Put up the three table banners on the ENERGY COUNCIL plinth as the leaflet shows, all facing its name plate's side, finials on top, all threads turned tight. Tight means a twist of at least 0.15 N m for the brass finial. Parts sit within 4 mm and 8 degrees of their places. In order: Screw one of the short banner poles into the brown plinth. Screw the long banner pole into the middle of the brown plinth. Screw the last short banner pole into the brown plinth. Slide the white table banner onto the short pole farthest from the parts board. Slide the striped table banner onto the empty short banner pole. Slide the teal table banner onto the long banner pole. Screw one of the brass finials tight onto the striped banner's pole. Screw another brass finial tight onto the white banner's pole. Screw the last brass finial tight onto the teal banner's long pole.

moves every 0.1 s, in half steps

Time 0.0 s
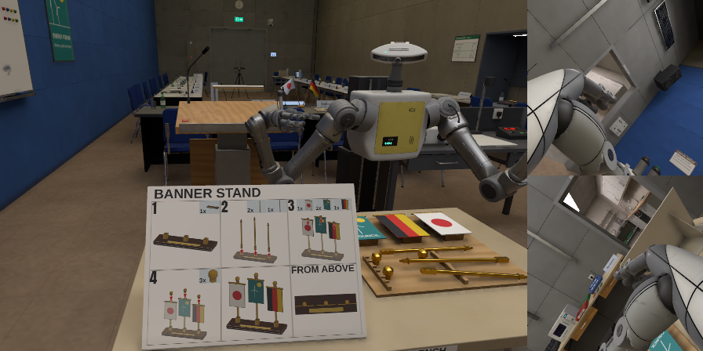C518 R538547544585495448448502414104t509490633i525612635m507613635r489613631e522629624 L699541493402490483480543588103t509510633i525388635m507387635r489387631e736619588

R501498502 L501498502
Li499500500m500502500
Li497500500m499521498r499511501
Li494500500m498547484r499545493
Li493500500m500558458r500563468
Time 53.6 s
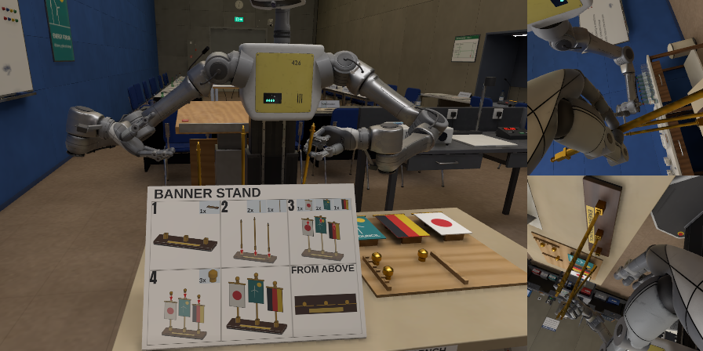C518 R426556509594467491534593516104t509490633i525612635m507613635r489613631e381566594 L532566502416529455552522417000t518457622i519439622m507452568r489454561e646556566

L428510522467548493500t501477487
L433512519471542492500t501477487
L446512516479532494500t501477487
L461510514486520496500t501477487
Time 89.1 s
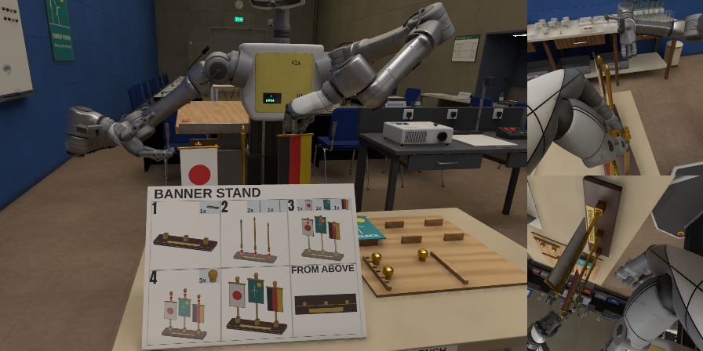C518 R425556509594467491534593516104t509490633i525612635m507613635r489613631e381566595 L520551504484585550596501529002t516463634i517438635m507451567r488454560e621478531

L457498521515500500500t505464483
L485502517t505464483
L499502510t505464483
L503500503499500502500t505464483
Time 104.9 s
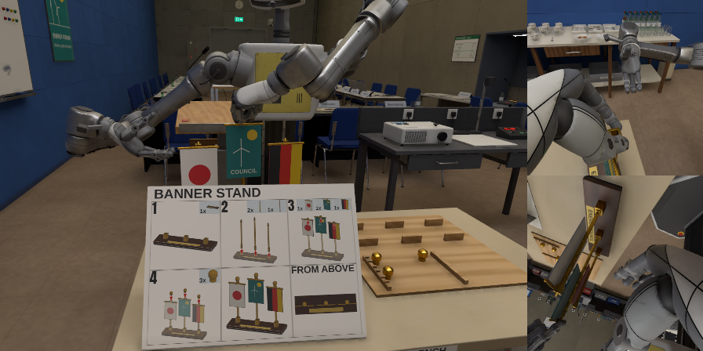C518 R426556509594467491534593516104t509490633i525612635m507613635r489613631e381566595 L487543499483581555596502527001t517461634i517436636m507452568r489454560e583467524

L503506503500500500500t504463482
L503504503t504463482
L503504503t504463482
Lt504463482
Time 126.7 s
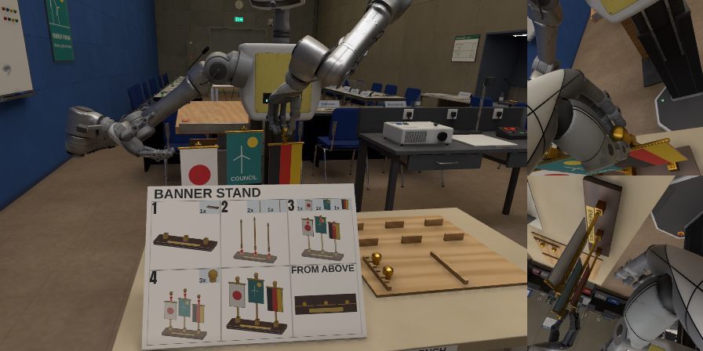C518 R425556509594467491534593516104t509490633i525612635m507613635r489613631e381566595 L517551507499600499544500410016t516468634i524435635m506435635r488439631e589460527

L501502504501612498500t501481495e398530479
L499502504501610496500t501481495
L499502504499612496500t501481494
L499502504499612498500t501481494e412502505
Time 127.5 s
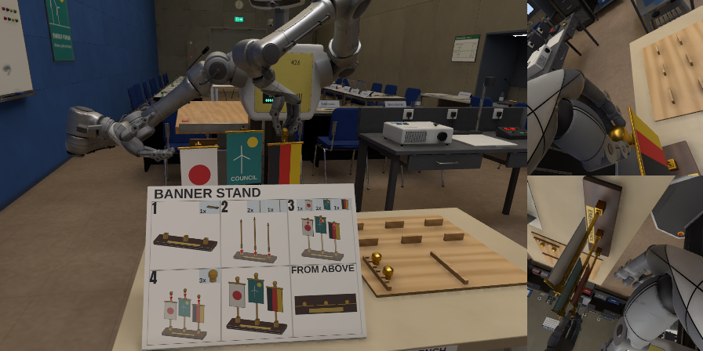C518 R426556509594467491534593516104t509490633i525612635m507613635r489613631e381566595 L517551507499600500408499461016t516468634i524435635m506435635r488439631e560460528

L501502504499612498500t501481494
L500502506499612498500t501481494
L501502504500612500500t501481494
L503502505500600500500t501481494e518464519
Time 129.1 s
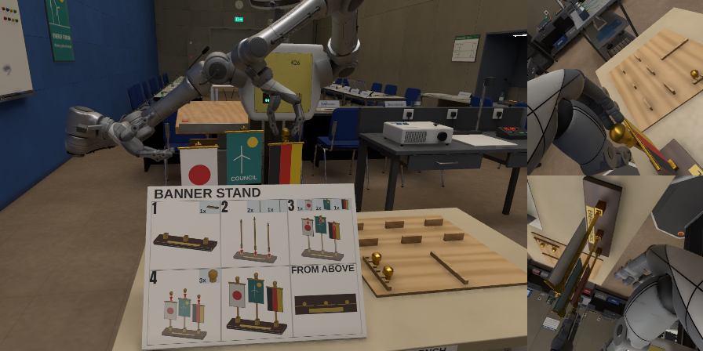C518 R425556509594467491534593516104t509490633i525612635m507613635r489613631e381566594 L516551507500600500402500480032t514474634i525426635m506426635r488426631e557455531

L503500503500388500500e511544474
L504500501500388500500
L504498501499388502500
L504498501499386502500e557526480
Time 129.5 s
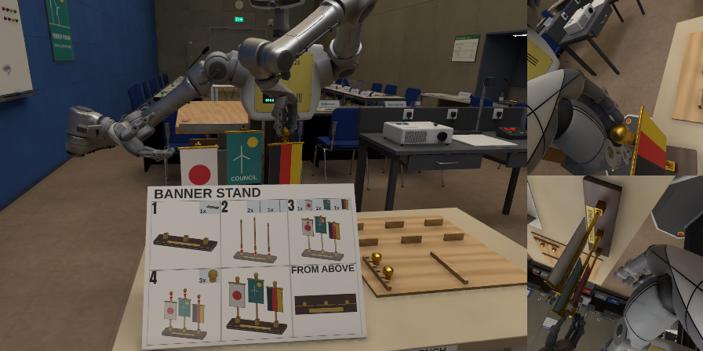C518 R426556509594467491534593516104t509490633i525612635m507613635r489613631e381566595 L516551507501600499448500415031t515473634i525425635m506426635r488425631e563463526

L506500502499386502500
L505500503499386502500e578502494
L505498503499386502500
L503496503499386504500
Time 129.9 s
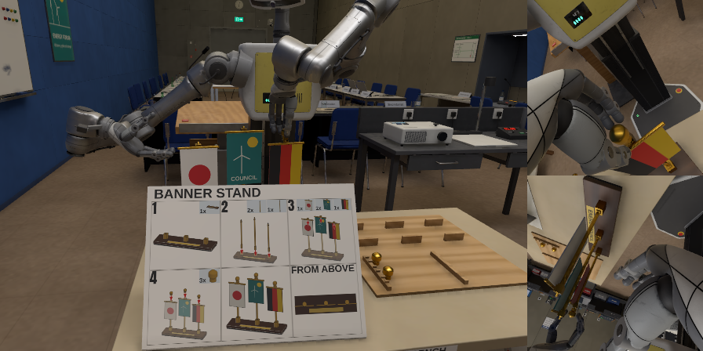C518 R426556509594467491534593516104t509490633i525612635m507613635r489613631e381566595 L517551507502600499528499404031t515473634i525425635m506426635r488425631e579463525

L503498503499386504500e594476521
L505498503499386504500
L503496505499386504500
L503496505499388504500
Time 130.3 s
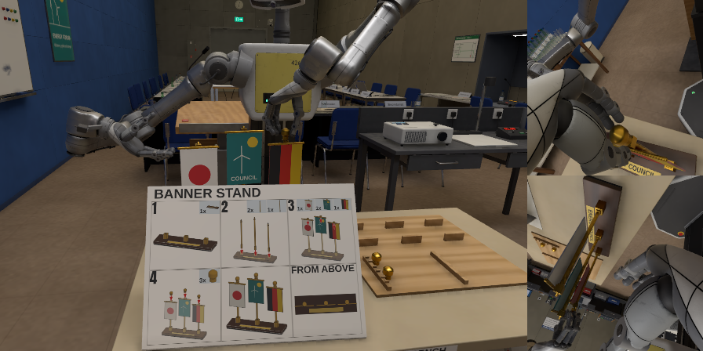C518 R426556509594467491534593516104t509490633i525612635m507613635r489613631e381566595 L517551507501600500590499456031t515473634i525425635m506426635r488425631e597456531

L503496505499388504500
L503498505498386501500
L503498505498386501500
L503496505498400501500
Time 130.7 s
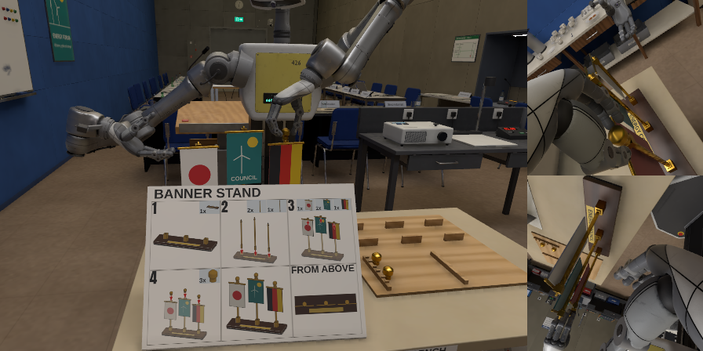C518 R426556509594467491534593516104t509490633i525612635m507613635r489613631e381566595 L517551507501600501594499535031t515473634i525425635m506426635r488425631e603446540

L503496505498422501500
L503498505496450499500t500497500i500504500m500504500r500503500
Lt501496500i500505500m500505500r500504500
L503498503498498499500t501496500i500505500m500505500r500504500
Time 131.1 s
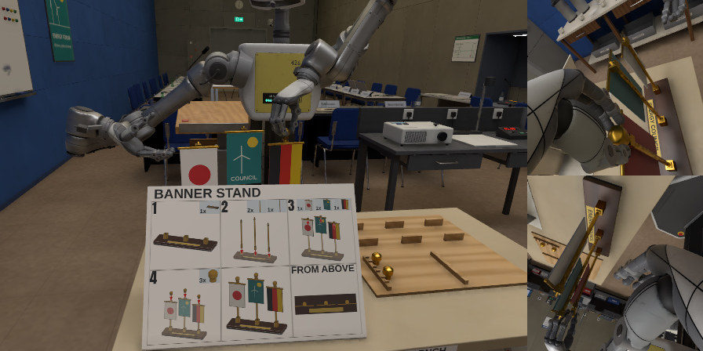C518 R425556509594467491535593516104t509490633i525612635m507613635r489613631e381566594 L517551507501600500579499561024t515470634i525429635m506430636r488428631e599441543

L503498503499504502500t501496500i500505500m500505500r500504500
L503498503500516500500i500504500m500504500r500504500
L501498502498536499500t500497501r500504500
L499498502500564500500t500496499i500502499r500505500
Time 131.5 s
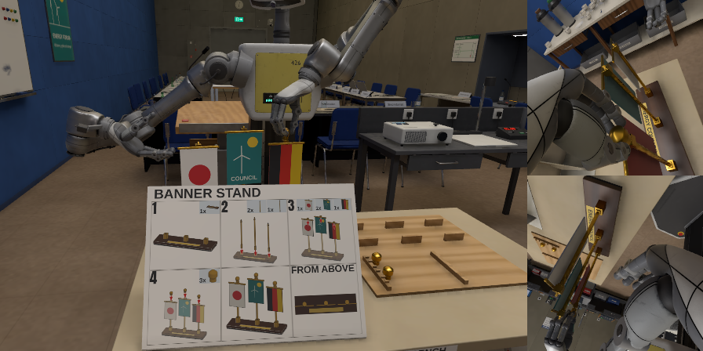C518 R426556509594467491534593516104t509490633i525612635m507613635r489613631e381566594 L517550508501600500589500545019t515469635i525433636m506433636r488433631e601442542

L502500501500590500500t501488496i499506497m500503498r500505500
L504500499500606500500t502481493i499510496m500505497
L504500501502612501500t501482494
L501498502502612501500t501482494i499510497m500506497
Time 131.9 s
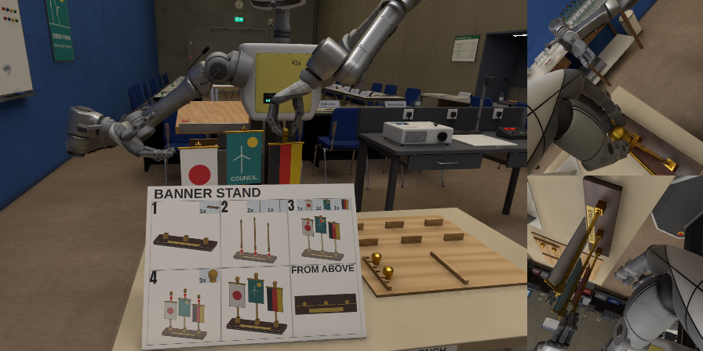C518 R426556509594467491534593516104t509490633i525612635m507613635r489613631e381566594 L517551507501600499598499481016t516466633i525434635m506433635r488437631e602452536

L499498502502612501500t501482494i498511497m500507498r500501500
L499498502502612499500t501482494
L499498502502612499500t501482494
L499498502501612498500t501482494e403534469
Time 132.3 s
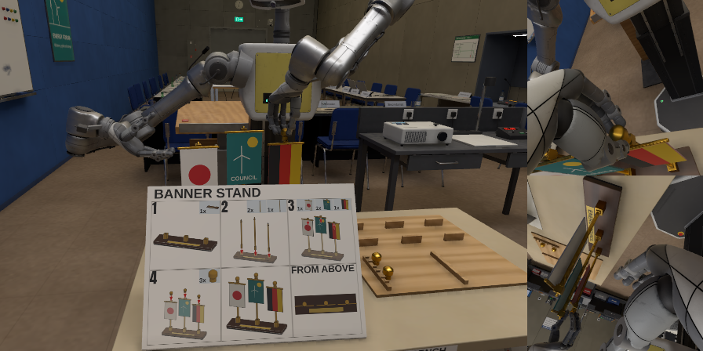C518 R426556509594467491534593516104t509490633i525612635m507613635r489613631e381566595 L517551507499600500544500410016t516466633i525434635m507433635r488438631e590461527

L499500502501610498500t501482494
L499500504501612498500t501482494
L499500504499612498500t501483494e403510499
L499498504499612498500t501483494
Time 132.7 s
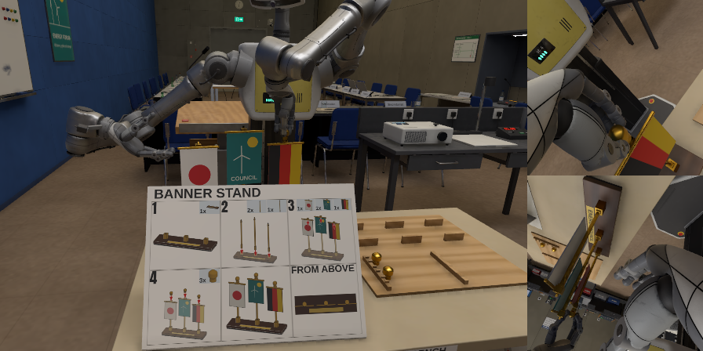C518 R426556509594467491534593516104t509490633i525612635m507613635r489613631e382566595 L517551507499600500466500406016t516466633i525434635m507433635r488438631e571465524

L499498504499612498500t501483495
L499500504499612498500t501483495i499510497e435482520
L501500504499612498500t501483495
L500498506499612498500t501483495
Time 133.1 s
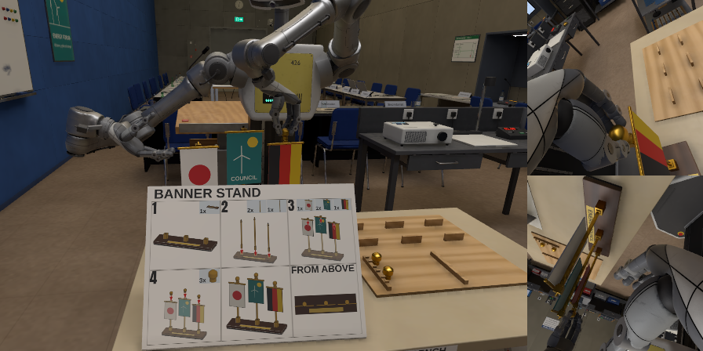C518 R426556509594467491535593516104t509490633i525612635m507613635r489613631e381566595 L516551507500600500408500460016t516466634i525434635m507433635r488438631e560460528

L501500504498612499500t501483495e479460525
L501500504498612499500t501484495i498509497
L503500505500612500500t500485495m500506498
L503500505500600500500t500485495
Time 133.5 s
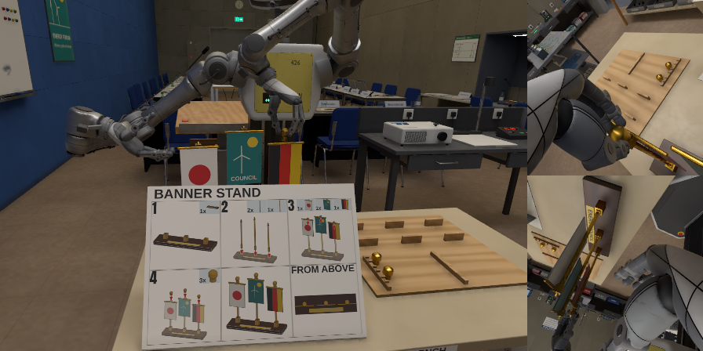C518 R425556509594467491535593516104t509490633i525612635m507613635r489613631e381566595 L517551507500600500408500539016t516466634i525434635m507433635r488438631e560452533

L501498504498580499500t500485495e519472515
L501498504498550499500t501484495
L501498504500524500500t501484495
Lt500487496i499508498m500505498
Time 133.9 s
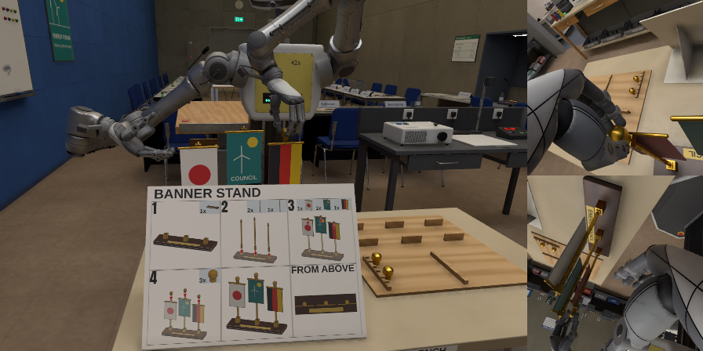C518 R426556509594467491534593516104t509490633i525612635m507613635r489613631e381566594 L516551507500600500424500565016t516467634i525434635m507433636r488438631e563447535

Lt500489497i499506498m500504498
Lt500489497
Lt500495499i500503499m500502499
L501500502500502500500t500499500i500501500m500501500
L501500502500504500500t500501500i500499500m500499500r500499500
L501500502500506500500
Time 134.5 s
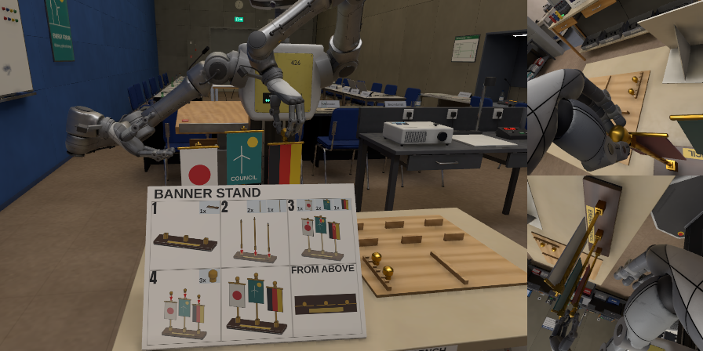C518 R426556509594467491534593516104t509490633i525612635m507613635r489613631e381566595 L516551507500600500425500566020t515468634i525433635m507432636r488438631e563447535

L501500502500492500500i500499500m500499500r500498500
L501498502500468500500t500501500i500499500m500499500r500498500
L501498502500438500500t499505500i500494500m500495500r500494500
L501500502500410500500t499506500i500493500m500493500r500491500e465534484
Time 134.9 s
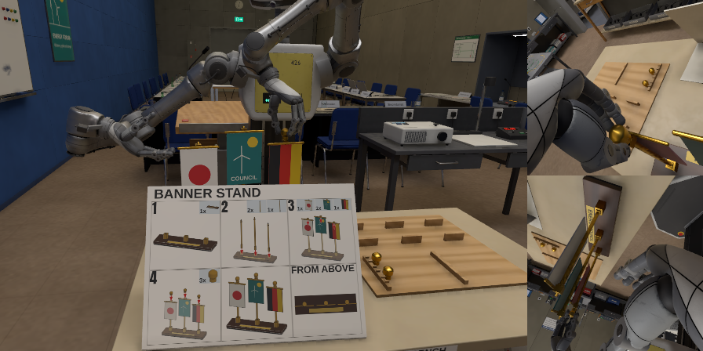C518 R426556509594467491534593516104t509490633i525612635m507613635r489613631e381566595 L516551508500600500408500540026t515471634i525429635m507428636r488433631e561450534

L502500501500394500500t499504500i500495500m500495500r500490500
L502500501498388499500t500501500
L504500501500386500500
L504500501500386500500e511546474
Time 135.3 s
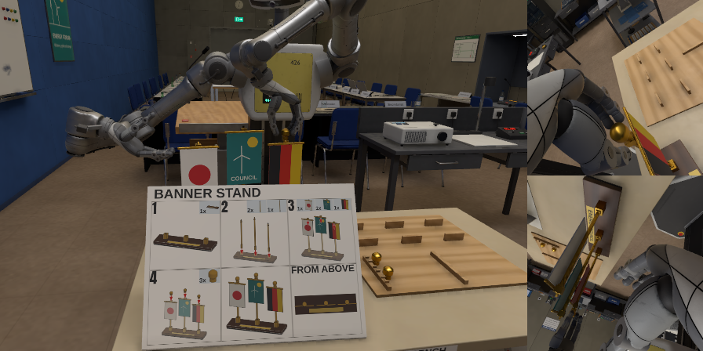C518 R426556509594467491534593516104t509490633i525612635m507613635r489613631e381566595 L516551507501600500408500460032t515474634i525425635m507425636r488425631e558459529

L504498501499388502500
L503498503499388502500
L505500503499388502500e557526480
L506500502499386502500
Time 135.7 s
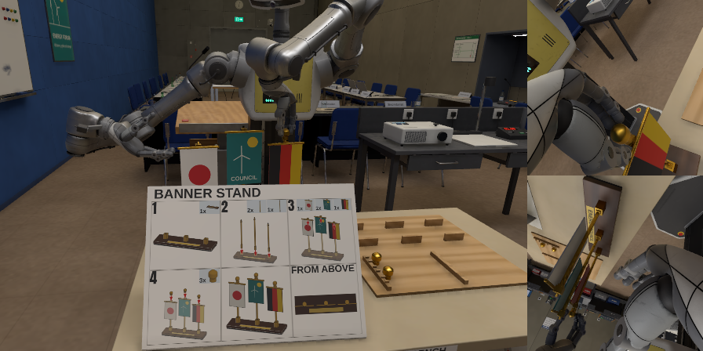C518 R426556509594467491534593516104t509490633i525612635m507613635r489613631e381566595 L516551507501600499457500410032t515474634i525425635m507425636r488425631e567464525

L504498501501386502500e578504494
L506498502501386502500
L505498503499386502500
L505498503499386502500
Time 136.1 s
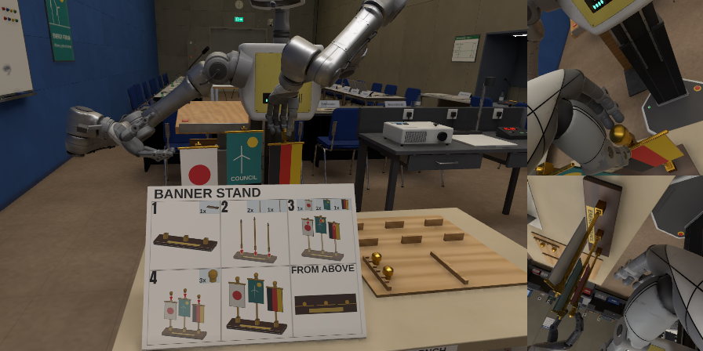C518 R426556509594467491534593516104t509490633i525612635m507613635r489613631e381566595 L517551507502600500547499412032t515474634i525425635m507425636r488425631e584462526

L503498503499386504500e589468530
L503498505499386504500
L503496505497386503500
L505496505497386503500
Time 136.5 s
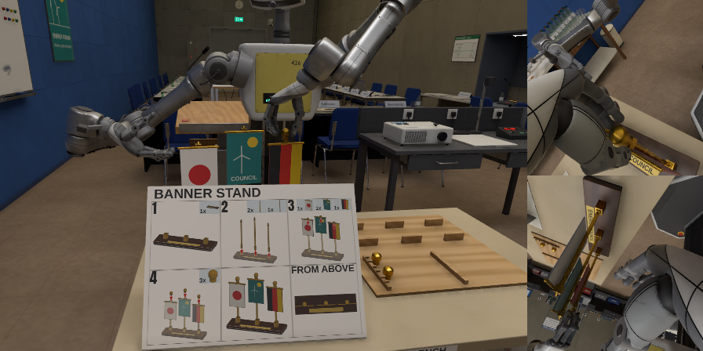C518 R426556509594467491534593516104t509490633i525612635m507613635r489613631e381566595 L517551507501600500597499475032t515474634i525425635m507425636r488425631e600454533

L505496505498386501500
L503498505498388501500
L501498504498400501500
L503498505498422501500
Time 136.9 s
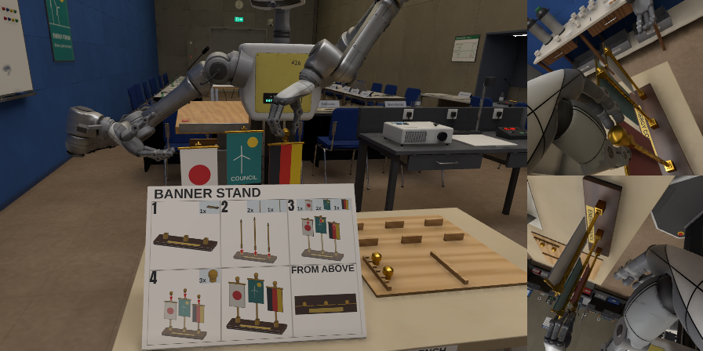C518 R426556510594467491535593516104t509490633i525612635m507613635r489613631e381566594 L517551507500600501587499549032t515474634i525425635m507425636r488425631e602444541

L505498503496450499500t501496500i500503500m500504500r500503500
L503498503496480499500t501495500i500505500m500506500r500504500
L503498503498498499500t501495500i500505500m500506500r500504500
L503498505500504500500t501496500i500505500m500506499r500504500
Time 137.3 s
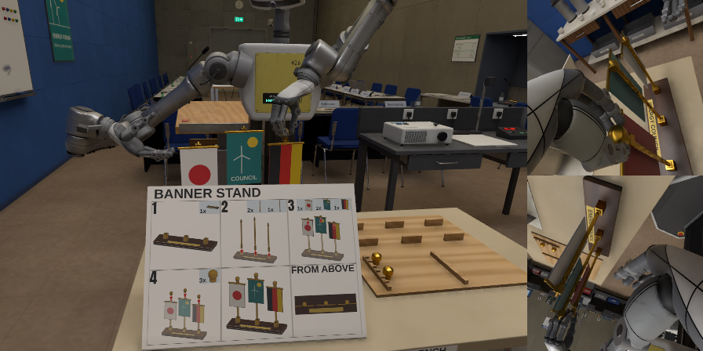C518 R426556509594467491534593516104t509490633i525612635m507613635r489613631e381566594 L517551507501600500580499561022t515469634i525430635m507431636r488429631e599441543

L503498503500518500500i500505500r500504500
L501498504498538501500t500501500i500501500m500501500r500505500
L501498502499562502500t501489497i499505498m500503499r500506500
L502498501500588500500t502476491i498512495m500506497
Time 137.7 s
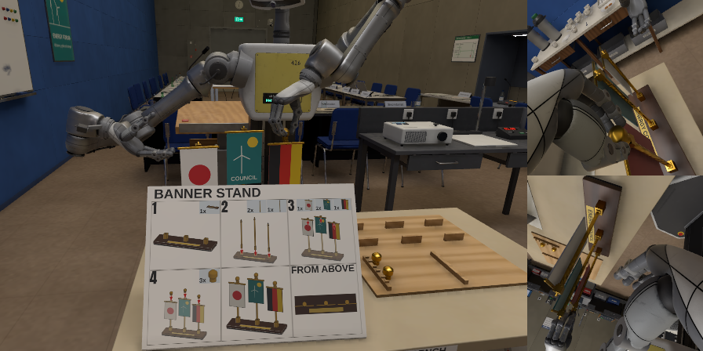C518 R426556509594467491534593516104t509490633i525612635m507613635r489613631e381566594 L517551508500600500592500538019t516468634i525433635m507432636r488435631e603445541

L502500499500606500500t503469488i498516494m499509496
L502498501502612501500t503472489m499510496
L502498501502612501500t503472489i498516494m500511496r500501500
L502498501502612501500t502474490m500511496
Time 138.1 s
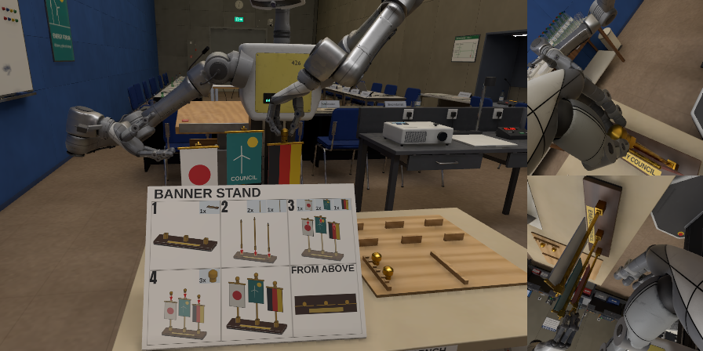C518 R426556509594467491534593516104t509490633i525612635m507613635r489613631e381566595 L517551507500600499588500453015t516465633i526434635m506432635r488437631e601455533

L501498502501612498500t502476491i497514495
L499500502501612498500t501478492i497513496m500510496
L497500503501612498500t501481493i498511496m500509496
L499500504501612498500t501482494m500508497
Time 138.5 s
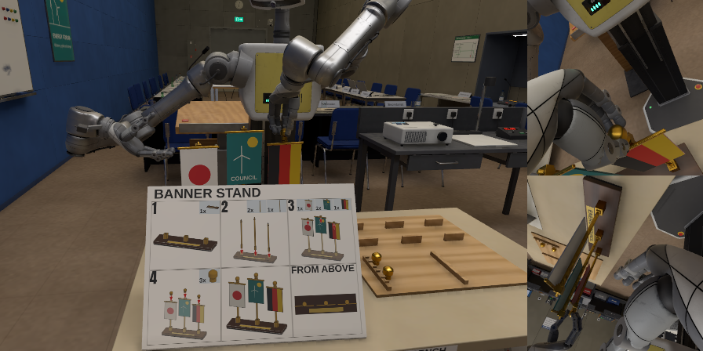C518 R426556509594467491534593516104t509490633i525612635m507613635r489613631e381566595 L517551507499600500526500403015t516465633i525434635m506432635r488438631e586463526

L499500504501612498500t500484495i499510497e395518488
L499498504499612496500t500485495i498509497
L499500504499612496500t500485495
L499500504499612498500t500485495i498508497m500507497
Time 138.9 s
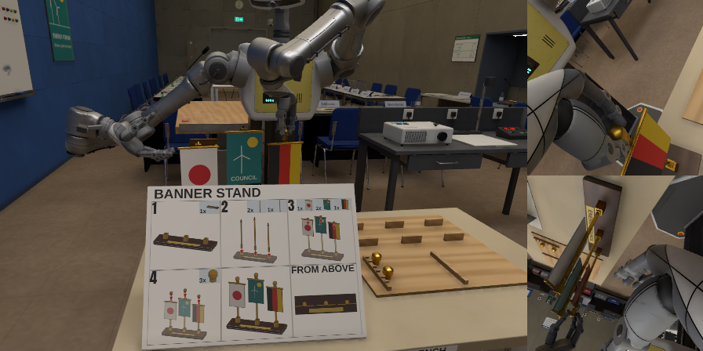C518 R425556509594467491534593516104t509490633i525612635m507613635r489613631e381566595 L516551507499600500448500415016t516466633i525434635m506432635r488438631e568465525

L501498504499612498500t500483495i499509497e435482518
L501500504499612498500t500481494i499510497m500508497
L501500504499612498500t500479493i498511496e462464525
L500498506501614498500t500480493
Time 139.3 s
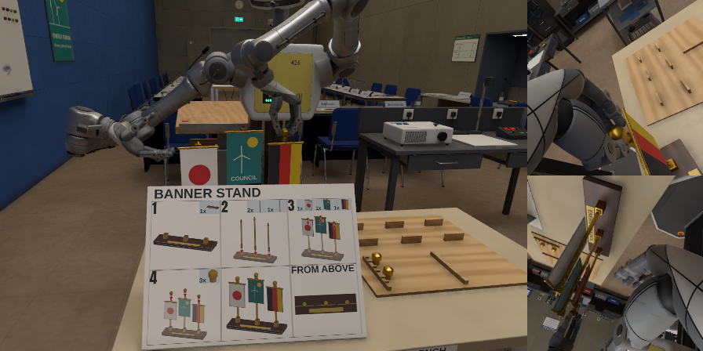C518 R426556509594467491534593516104t509490633i525612635m507613635r489613631e381566595 L516551507500600500405500469016t516465633i525434635m506432635r488438631e559459529

L500500506501614498500t500481493
L501500504500612500500t500481494e508458523
L501498504498600499500t500481494
L503498505498578499500t500481494
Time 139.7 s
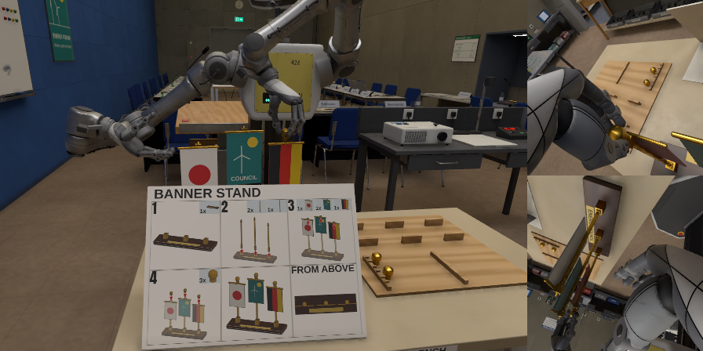C518 R426556509594467491534593516104t509490633i525612635m507613635r489613631e382566595 L516551507501600500415500552016t516465634i524434635m506432635r488438631e561450533

L503500505500550500500t500481494
L501500502500524500500t499481494i499510497
Lt499482494
Lt499482494
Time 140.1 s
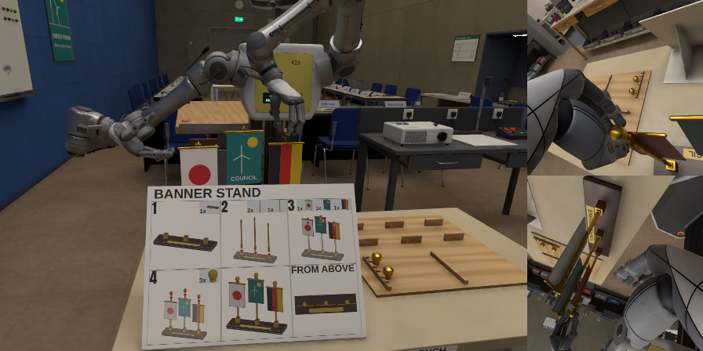C518 R426556509594467491534593516104t509490633i525612635m507613635r489613631e381566594 L516551507501600500424501565016t516465634i525434635m506432635r488438631e563448534

Lt499483494
Lt499491498i499505499m500504499
L503500505499502502500t500500501i499500500m500501500
L503500503499504502500t500501500i500499500m500499500r500499500
L501500502500506500500
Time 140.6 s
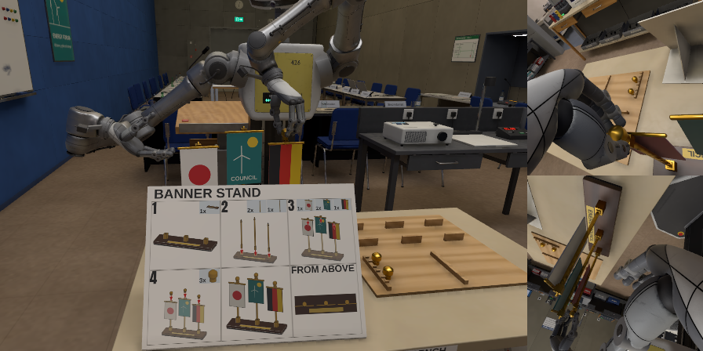C518 R426556509594467491534593516104t509490633i525612635m507613635r489613631e381566595 L516551507500600500425500566019t516467634i525433635m506431636r488438631e564448534

L501500502500492500500t500500499i500499500m500499500r500498500
L501498504500468500500t500501500i500499500m500499500r500498500
L501498502500438500500t499504500i500495500m500495500r500494500
L502500501500410500500t499506500i500494500m500494499r500491500e465536484
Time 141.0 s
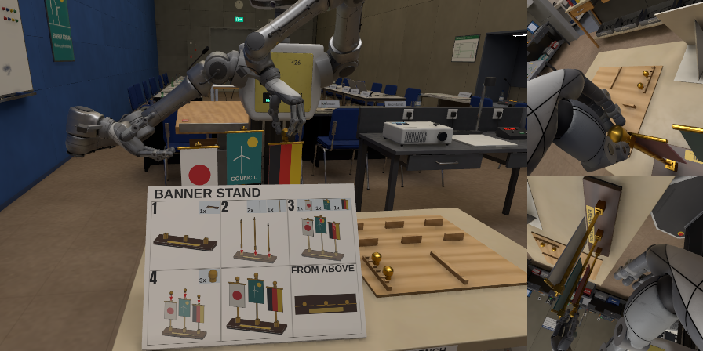C518 R426556509594467491534593516104t509490633i525612635m507613635r489613631e381566595 L516551507500600500412500548023t515469634i525431635m506429636r488434631e561450533

L502500501500392500500t499504500m500496499r500490500
L502500501500388500500
L504500501500388500500m501500500e497548474
L504500501500388500500
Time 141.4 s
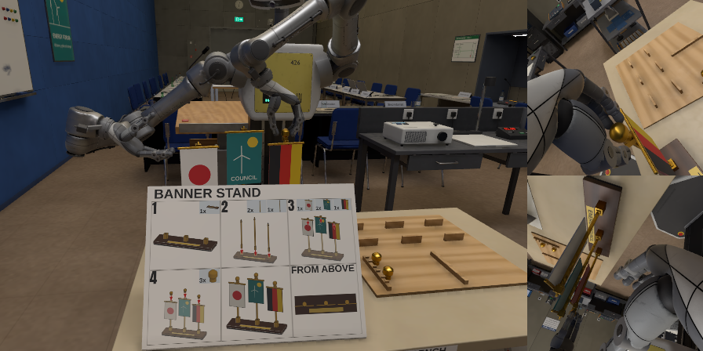C518 R426556509594467491534593516104t509490633i525612635m507613635r489613631e381566595 L516551507501600500405500470031t515473634i525426635m506425635r488425631e558459529

L504498501499388502500
L504498501499386502500e544534477
L506500502499386502500
L504500501499388502500
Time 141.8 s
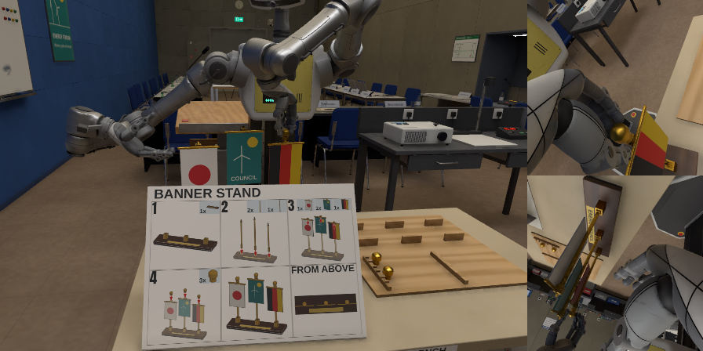C518 R426556509594467491534593516104t509490633i525612635m507613635r489613631e381566595 L516551507501600499458500409031t515473634i525426635m507425635r488425631e567465525

L505500503501388502500e578506494
L505498503501386502500
L505498503499386502500
L505496503499386502500
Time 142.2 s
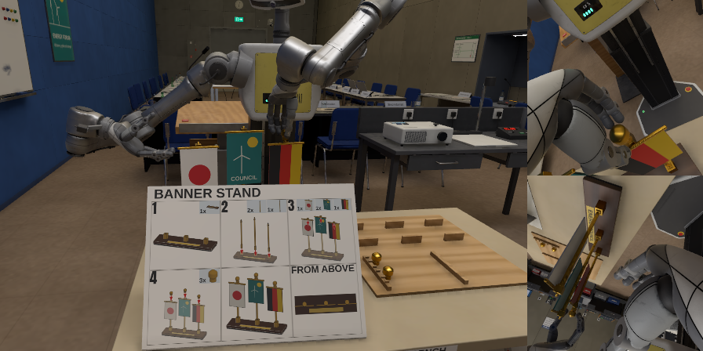C518 R426556509594467491534593516104t509490633i525612635m507613635r489613631e381566595 L516551507502600500528499404031t515473634i525426635m507425635r488425631e585463525

L505496503499386504500e590468528
L503496503499386504500
L503498503497386503500
L503498505497386503500
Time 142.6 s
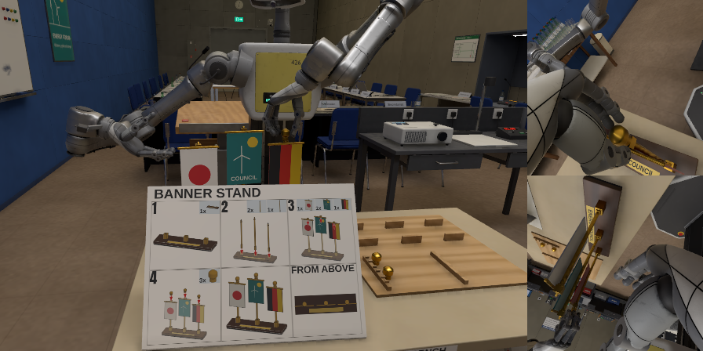C518 R426556509594467491534593516104t509490633i525612635m507613635r489613631e381566595 L517551507501600500594499465031t515473634i525426635m507425635r488425631e601455533

L503496505498386501500
L503496505498386501500
L503498505498400501500
L505498505496422501500
